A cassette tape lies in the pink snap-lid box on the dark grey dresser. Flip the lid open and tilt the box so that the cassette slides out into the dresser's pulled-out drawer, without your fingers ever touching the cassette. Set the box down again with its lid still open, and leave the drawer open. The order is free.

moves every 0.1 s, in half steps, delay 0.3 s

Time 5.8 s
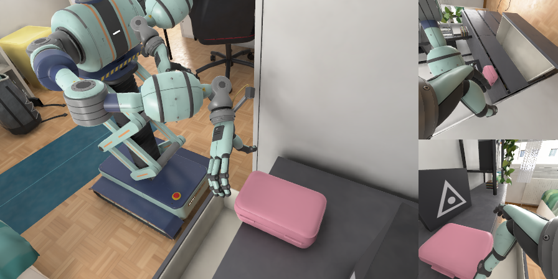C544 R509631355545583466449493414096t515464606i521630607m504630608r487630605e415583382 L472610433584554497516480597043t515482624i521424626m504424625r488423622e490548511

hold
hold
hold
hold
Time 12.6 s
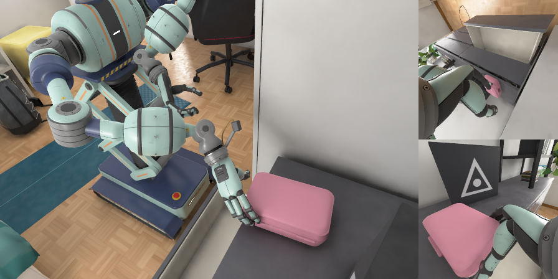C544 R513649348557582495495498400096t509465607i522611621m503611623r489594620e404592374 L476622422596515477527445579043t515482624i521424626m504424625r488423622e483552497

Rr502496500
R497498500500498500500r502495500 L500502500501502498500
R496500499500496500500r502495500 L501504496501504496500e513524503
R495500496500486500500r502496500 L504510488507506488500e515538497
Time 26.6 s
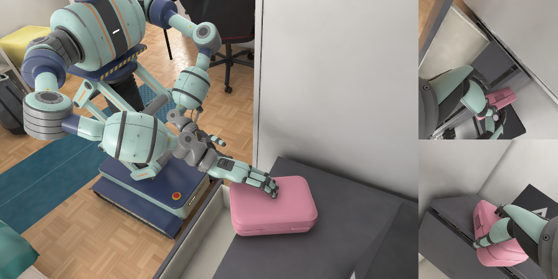C544 R511653358533593488588465469094t532521628i516629607m498630607r486631605e396582370 L496652395565466433476406525043t515482624i521424626m504424625r488423622e484601492

R490536515508466512500t493500500
R511526524512466507500t489500500e590478551
R522522533515464510500t486502500e590496551
R517524534510462513500
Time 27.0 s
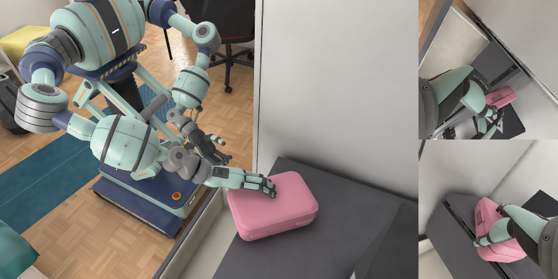C544 R506654354532594490594467491096t532522628i517637601m498638602r487635602e396577370 L495651395565465433476406525043t515482624i521424626m504424625r488423622e484601492

R498530519503464518500t501511501i502488508
R490530513502464517500t511513501e573544540
R490530510500466516500e565558537 Le495508496
R491530508500472516500e559556535
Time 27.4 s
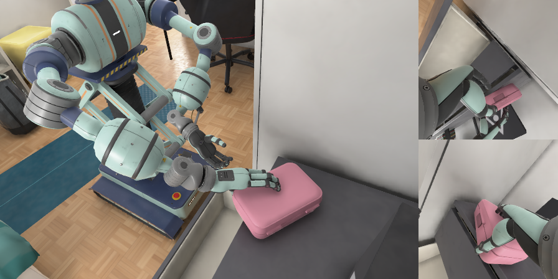C544 R510653356536593502593464511096t523513627i515632605m497633606r486632604e401575373 L496652394565466433476406525043t515482624i521424626m504424625r488423622e484601492

R490532510499478517500e557556538 Le495506496
hold
R487532513498490516500
hold
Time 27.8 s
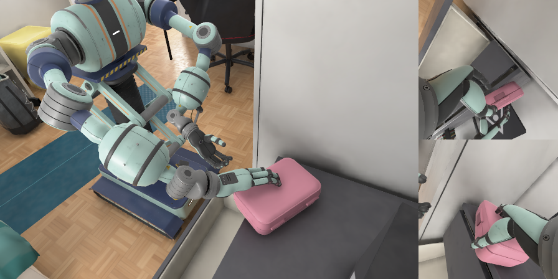C544 R511653356535593509589464528096t536517627i515632605m497633606r485631604e406580375 L496652394565466433476406525043t515482624i521424626m504424625r488423622e484601492

hold
R486518517498502516500t498506500i502491506m504487506r502500500
R487504523499512514500t499502500i501497502m501495503r501500500
R488488524497520513500t501500500i500501500m499500500r500501500
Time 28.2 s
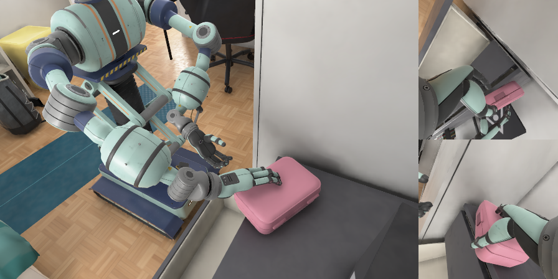C544 R511653356534593510588464530096t536517627i515632605m496633606r485631604e407582376 L496652394565466433476406525043t515482624i521424626m504424625r488423622e484601492

R490476525498524512500t501499500
R493464525499530507500t501497500i500501499
R497460523500534503500t492480498i502499501m502499501r501500500
R499468517499536502500t487468493i504498501m504499501r502499500
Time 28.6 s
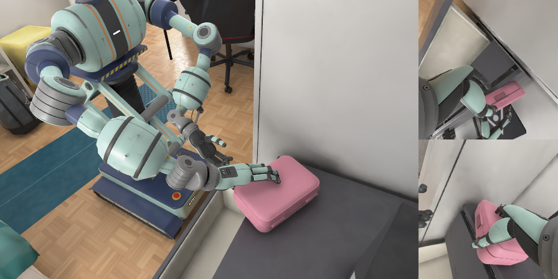C544 R510651360531595506593468519096t536518627i515632606m497632606r485631605e404575374 L496652394565466433476406525043t515482624i521424626m504424625r488423622e484601492

R504482511499536502500t489464488i504498501m503498501 L499498502
R507490508500534500500t489467483m504499501r502500500 L506498499500502500500
R505492504500530500500t491478486i502500500m503499501e534500522 L514496496498502499500e501516508
R505492504499530502500t494488491e532506518 L521494493497502498500e504524514
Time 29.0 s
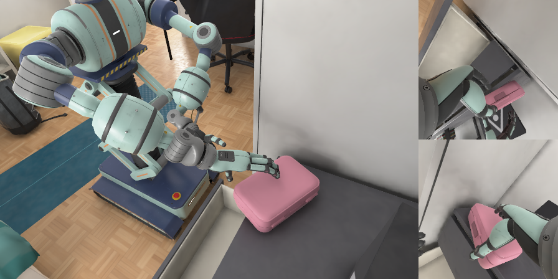C544 R510644363530595499595470495096t526493624i518630606m500632607r486631605e401563375 L496652394565466433476406525043t515482624i521424626m504424625r488423622e484601492

R506492505500534500500t498495495e532514515 L530494491497504498500e506528518
R507496501501536498500e531526512 L540490486497506495500e505530519
R512500489502536497500e531542507 L542492485497506495500e503528515
R516506477505536497500t499499499e533556506 L542492485495506496500
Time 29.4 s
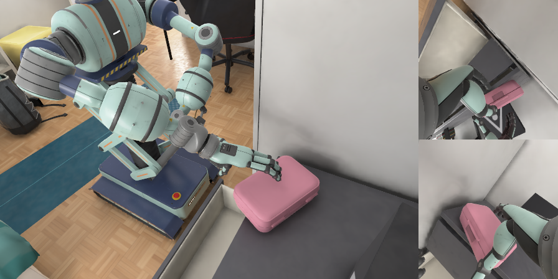C544 R513643363528596492592471473096t516466608i521630607m503631608r488631605e403560377 L499651393564464432476407526043t515482624i521424626m504424625r488423622e485602493

R518506468507538495500e533566506 L542490485495506496500
R516508467506534492500m501500500e534564509 L538490487495506496500
R511506473505526494500e530556511 L529492490498506496500
R507502485502516497500 L517496495
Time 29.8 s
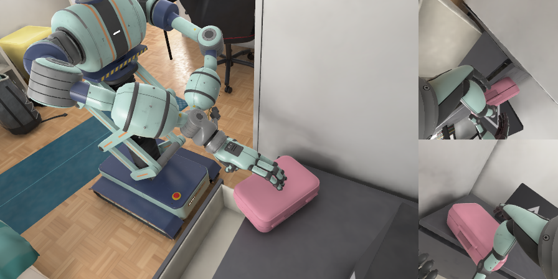C544 R516643360528595487580470448096t515464606i521630607m503630608r488631605e405566377 L509650389560460431474408530043t515482624i521424626m504424625r488423622e487606497

L506496499498502499500
R497498500498502499500
hold
hold
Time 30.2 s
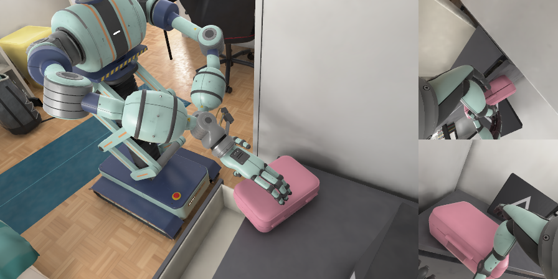C544 R519644355528595486569470434096t515464606i521630607m504631608r488631605e408574377 L515649387557458429473409532043t515482624i521424626m504424625r488423622e487606497

hold
hold
R495498503 L496496502
L495494503
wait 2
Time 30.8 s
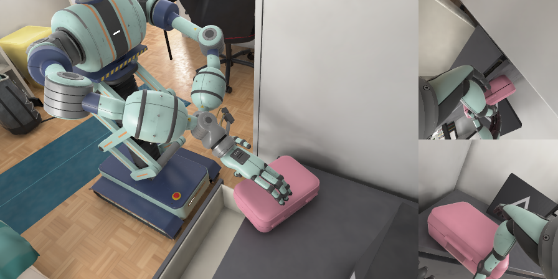C544 R519644355529595485569469434096t515464606i521630607m504631608r488631605e409574377 L515649387557458429473409533043t515482624i521424626m504424625r488423622e487606497

hold
R493520505
R491538508
R491542508
R493532505
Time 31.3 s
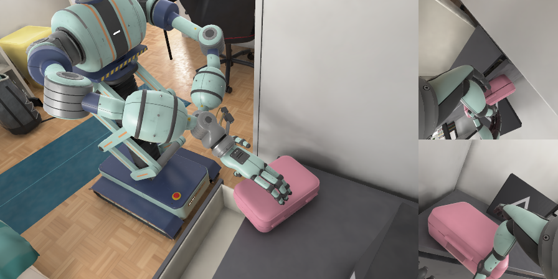C544 R519644355529595485569469434096t515464606i521630607m504631608r488631605e408574377 L514648387557458429473409533043t515482624i521424626m504424625r488423622e488606497

R496526505
R495524503
R496530502i500499501m500497502r500499500
R496536502m500496503r500498501
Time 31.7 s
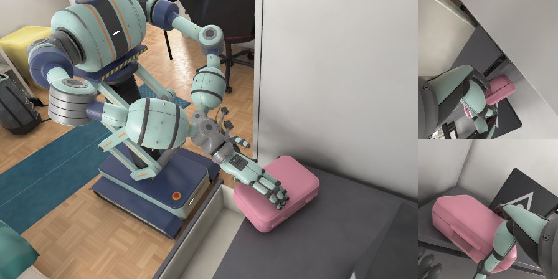C544 R518652355529595485569469434096t515464606i521630607m504632607r488631605e409579377 L514648387557458429473409533043t515482624i521424626m504424625r488423622e488606497

R495538503m500495504r500497502
R493538502i500496503m500493506r500495503
R493536502m500492507
Ri501494504m500490507r500494504
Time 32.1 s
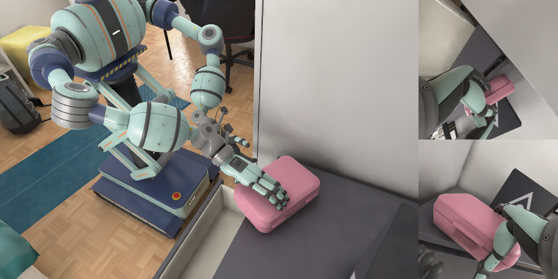C544 R519654355531593483567465435096t515464606i521633605m504635604r487634602e409582377 L514648387557457430473410533043t515482624i521424626m504424625r488423622e488606497

Ri501494505m500489508r500493504
Ri501494505m500488508r501493505
R490536503i501494505m500488508
R491542505512498514500i501493505m500487508r501493505
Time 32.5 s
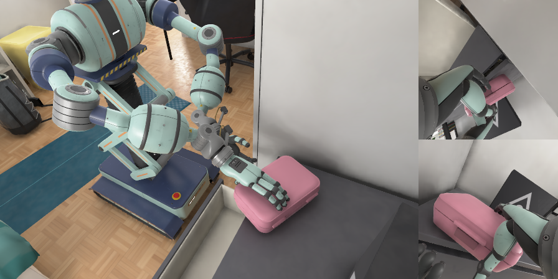C544 R519654355533592481566463435096t515464606i521632605m504635605r487634602e409584377 L514648387557457430473410533043t515482624i521424626m504424625r488423622e487606497

R491546505515498517500
R491552505516498518500m500486509
R491558505513498518500i501493505m500485509r500492505
R489560504511496519500i501492505m500483510
Ri500491506m499481511r500490507
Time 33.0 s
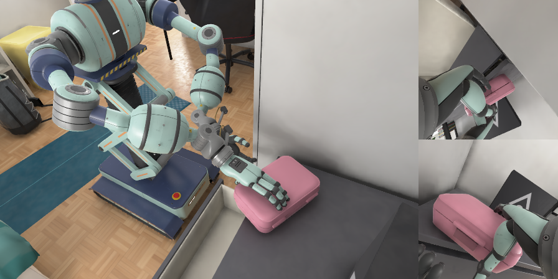C544 R519654355533593482566463435096t515464606i521632606m504635605r488632603e409583377 L514647388557457430473410533043t515482624i521424626m504424625r488423622e487606497

Ri500489507m499478512r500488508
Ri500488508m499476513r499487509
Rt493503503r499486509
Rt488514510i500488508
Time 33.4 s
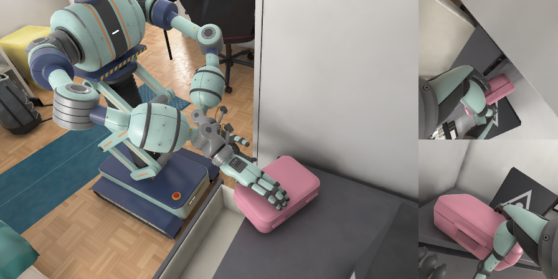C544 R519654356533593484565465432096t515464606i522634604m505638603r488635601e410584377 L514647388557457430473410534043t515482624i521424626m504424625r488423622e487606497

Rt490523514
Rt491520510
Rt496525508
Rt501539507
Rt499544504
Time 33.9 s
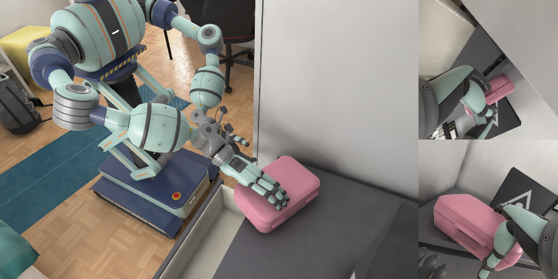C544 R519654356533593484565465432096t504481618i522633604m505638603r488635601e410584377 L514647388557457430473410534043t515482624i521424626m504424625r488423622e487606497

Rt499543503
R496554492m499473514
hold
hold
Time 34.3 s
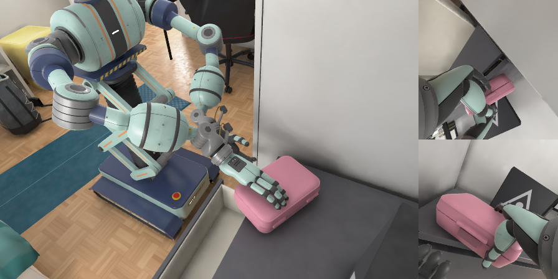C544 R518655357533593485565466432096t499497622i522636602m504641602r488637599e410584377 L513647388556457430473410534043t515482624i521424626m504424625r488423622e487606497

hold
R493552492505494517500 L511504480e483522486
R493554492503494515500 L517506462e470534476
R493556492503494512500 L518508455e462538470
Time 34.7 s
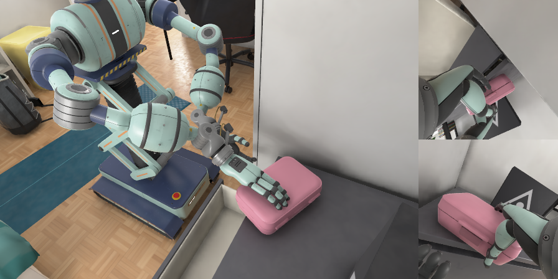C544 R519655357533593485566466433096t497499622i522637602m504642602r488638598e410584377 L514647388557457430473410534043t515482624i521424626m504424625r488423622e487606497

R492558494503494512500 L518506458e461534472
R491558495504496511500 L515504468e464530474
R490560497507498511500 L512506479e469524481
L510506487e475520483
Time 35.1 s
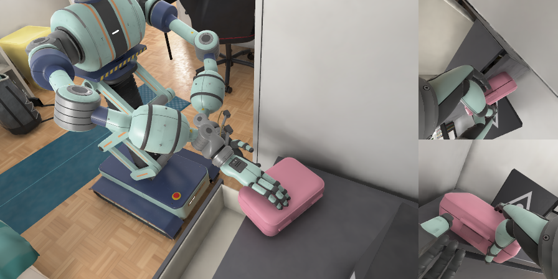C544 R520655356535592481566462435096t497506623i522635603m504641603r488636600e410585377 L516647381556457430473410534043t515482624i521424626m504424625r488423622e484610495

L507506491e480516487
Le483512489
hold
hold
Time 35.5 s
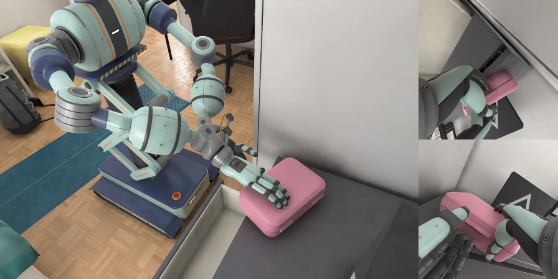C544 R520655356535591479566460436096t498509623i522634604m504639604r487635601e410586377 L519647377556457430473410534043t515482624i521424626m504424625r488423622e480614492

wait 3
L502506497
L504508495
L505510494
L507510495
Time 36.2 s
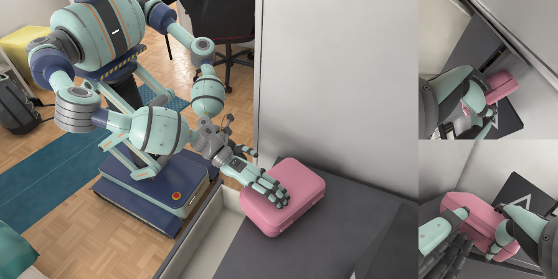C544 R520655356535591479566460436096t498510624i522634604m504639604r487635601e410586377 L519647376556457430473410534043t515482624i521424626m504424625r488423622e479615492

hold
hold
Rt502521501i500489508m499482509r500492505
Rt501510501i500495504m500490506r500495504
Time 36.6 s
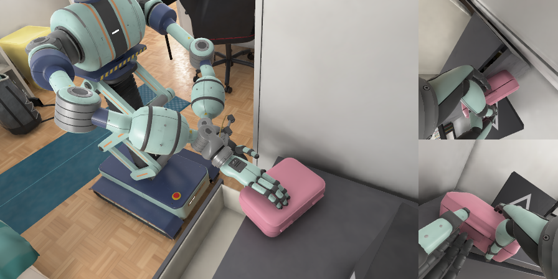C544 R520655356535591479566460436096t498510624i522634604m504639604r487635601e410586377 L519648376556457430473410534043t515482624i521424626m504424625r488423622e478615491

Rt500499500i500499500m500500501r500500501
R491554495i500499501m500499501r500499501
R492536497510498510500t499498499
R491514498510500510500t500497498
R491498498508500509500t502489497i499493506m499492506r499493506
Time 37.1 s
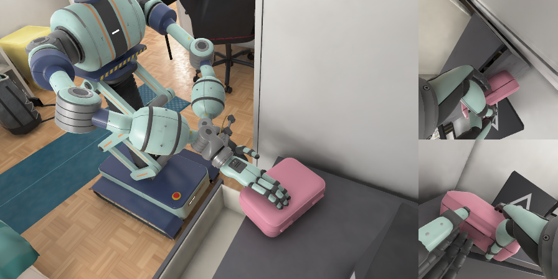C544 R519656356535591479566460436096t498510624i522638600m504643601r488639598e410586377 L519648376556457430473410534043t515482624i521424626m504424625r488423622e478615491

R493484499507500508500t507476494i499491508m499488508r499492507
R494476498t508476494i499491507m499488508r499492507
R497470498503500502500t504487496i499493505m499490506r500494505
R503474490t500498499r500498501
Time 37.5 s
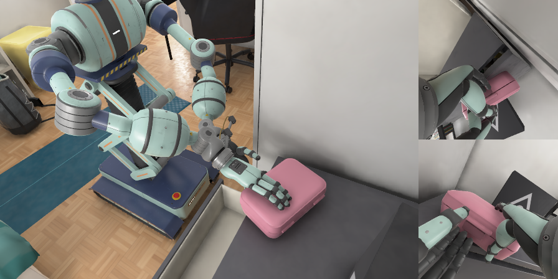C544 R520656355535591479566460437096t498505622i523638600m505643601r488638598e409586377 L520649375557457429473410533043t515482624i521424626m504424625r488423622e478615491

R509482482t502496498i500501499m500499500r500501499
R511490480t506488495i500502499m501501499
R507496488t508484493e534510522
R501498496t506487493r500500501
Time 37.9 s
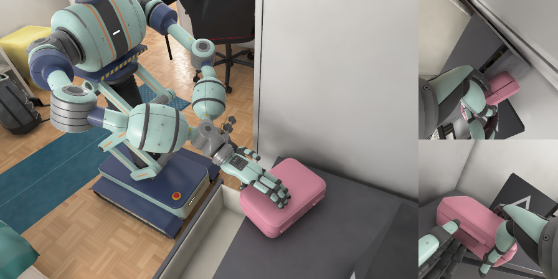C544 R520651354534592481567462436096t505484617i521629608m503630609r487630605e408583376 L520649375557457429473410533043t515482624i521424626m504424625r488423622e478615491

Rt504491495r500499501
R494500501t502495496i500499500m500499500
hold
hold
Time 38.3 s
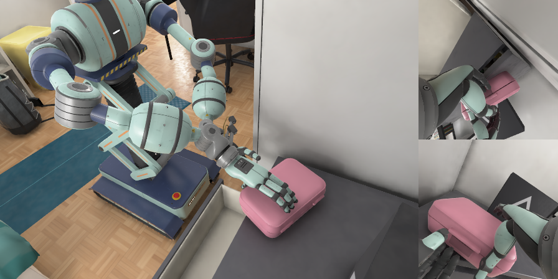C544 R523650351534592481567462436096t512469610i522631607m504631608r487632604e410582378 L520649375557457429473410533043t515482624i521424626m504424625r488423622e478615491

R497506498t501499499
R496514492
R495522493
R496522499
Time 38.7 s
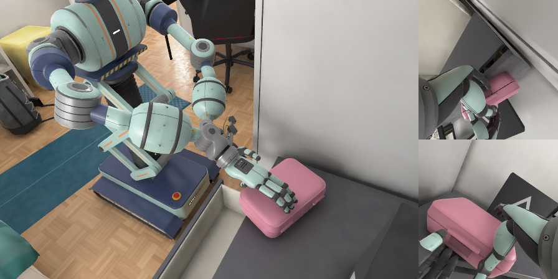C544 R523650351534592481567462436096t514465607i522630607m504630608r487631604e410582378 L520649375557457429473410533043t515482624i521424626m504424625r488423622e478615491

R495524503
R493528505
R493536505m500497502
R493542505i499498502m500495503r501498502
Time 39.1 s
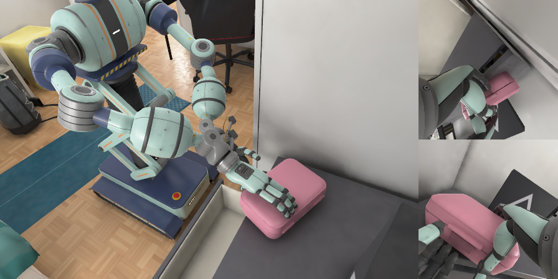C544 R523653349534592481567462436096t515464606i522630607m504632607r487631604e411585378 L520649375557457429473410533043t515482624i521424626m504424625r488423622e478615491

R493550505505500507500m500494504r501497503
R492554504i500495504m500492506r501495504
R491558505t500500501i500493506m500490508r501493505
R491558505m500488509r501491506
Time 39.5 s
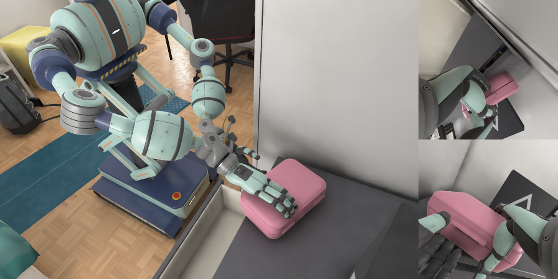C544 R523655349537591478566458437096t515464606i521633604m504636604r487635602e411588378 L520648376557457430473410534043t515482624i521424626m504424625r488423622e478615491

R491556505i499490508m500485510r501490507
Ri499488509m499483511r500488508
Ri499487509m499481511r500486509
Ri499486510m499479512r500485510
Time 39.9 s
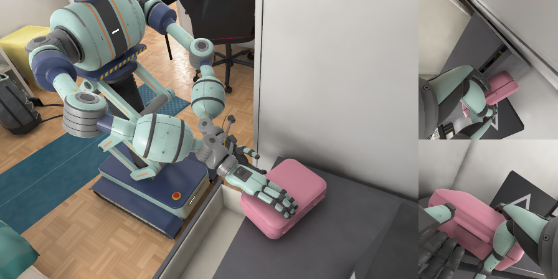C544 R523657349539589477563456437096t515464607i522636602m505639602r488637600e411591379 L519648376556457430473410534043t515482624i521424626m504424625r488423622e478615491

Rt493503503i498486510m499478512r500485510
R488556503t485515510r500485510
Rt487524513
Rt491521509
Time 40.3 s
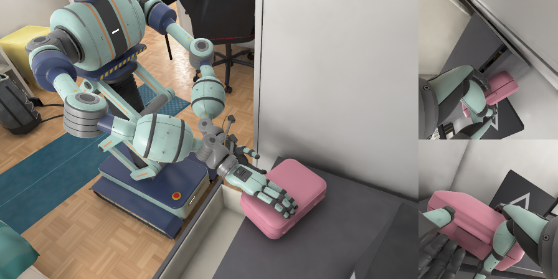C544 R524656350540589477562456435096t515464607i522635603m505638603r488637600e411591379 L520648376556457430473410534043t515482624i521424626m504424625r488423622e478615491

Rt498528508
Rt503542508
Rt501543507
hold
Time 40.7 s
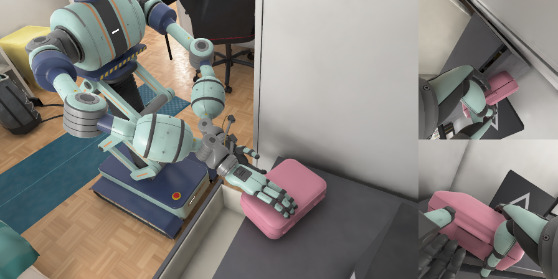C544 R524656350540589477562456435096t501482618i522635603m505638603r488637600e411591379 L519648376556457430473410534043t515482624i521424626m504424625r488423622e478615491

hold
hold
hold
L502502491
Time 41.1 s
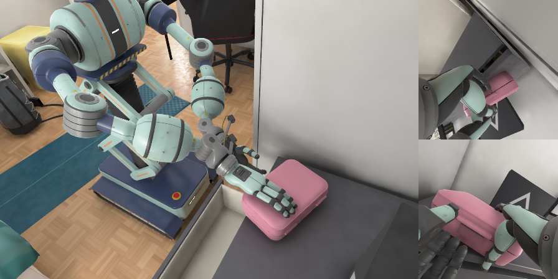C544 R523657350539589477563456436096t500492621i521638601m505642602r488639598e411591379 L519648376556457430473410534043t515482624i521424626m504424625r488423622e478615491

L505502484502498501500e470514476
Re531516525 L503500480e464516471
L505504484e464516474
L506500487e466512475
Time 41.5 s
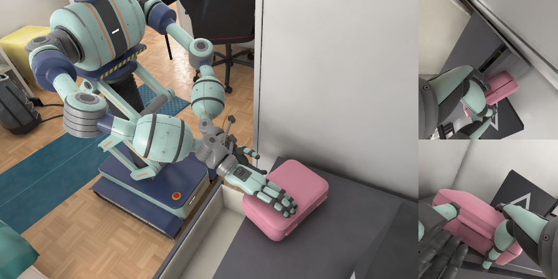C544 R523657350539589477563456436096t500493621i521638601m505642602r488639598e411591379 L520648375557457430473410534043t515482624i521424626m504424625r488423622e477615490

L506506492
L504504495
L502504497
hold
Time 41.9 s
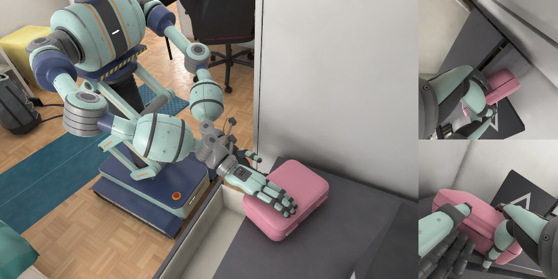C544 R523657350539589477563456436096t500493621i521638601m505642601r488639598e412590379 L521647371557457430473410533043t515482624i521424626m504424625r488423622e473617487

hold
hold
L505502497
L507500495
L505496494
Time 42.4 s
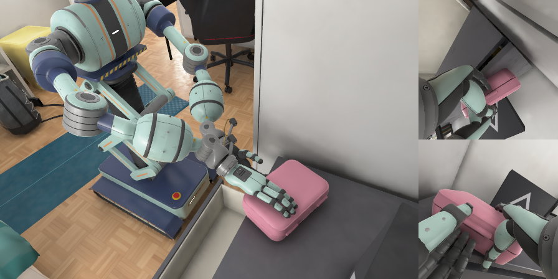C544 R523657350539589477563456436096t500493621i521638601m505642601r488639598e412590379 L521647371557457430473410533043t515482624i521424626m504424625r488423622e472618486

L504492495
L501490498
L502486501
L503484500
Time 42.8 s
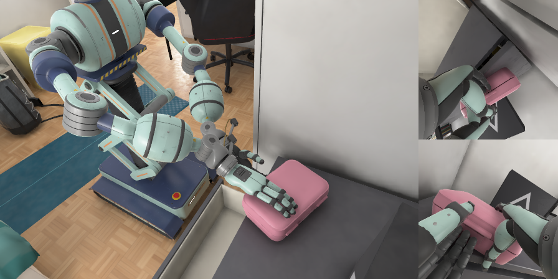C544 R523657350539589477563456436096t500493621i521638601m505642601r488639598e412590379 L522647370557457430473410533043t515482624i521424626m504424625r488423622e471617485

L501482498
L501486498
Lm500504500
Li500505499m500506500r500501500
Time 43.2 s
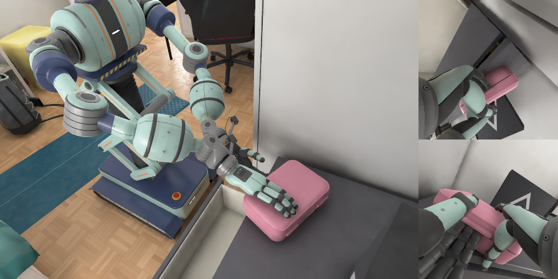C544 R523657350539589477563456436096t501494621i521638601m504642601r488639598e412590379 L522644370557458430473409533045t515482624i521422626m504422625r488423622e472616486

Li500506499
L501492498i500507499m500507499
R489554501510498513500 L501488498i500507499m500508499
R489554501508498512500 L503486500i500508499m500509499
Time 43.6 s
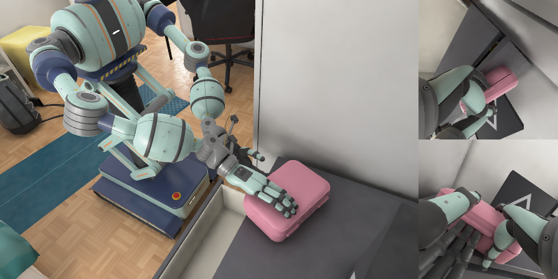C544 R523657350538589476564456437096t501494621i520638601m504642602r487638598e412590379 L522644370558458430474409532048t515483624i521420626m504420626r488422622e473615486

R489556501 L502484497i500509499m500510499r500502500
R490558500510498510500 L502480497i500509500m500511499
R490558500508498509500 L504478495m500512498r500503499
R490560500 L504476495m500514497r500504499
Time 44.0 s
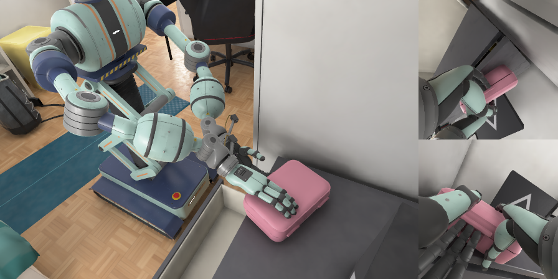C544 R523657350538589476564456437096t501494621i520638601m504641602r487638599e412590379 L522643370558459430474409532048t515483624i521421625m504419626r488422622e474615486

L504476495i500510499m500515497r500505499
L505474494m500517496r500502500
Li500512499m500519496r500499500
R490562503 Li500513498m500521495
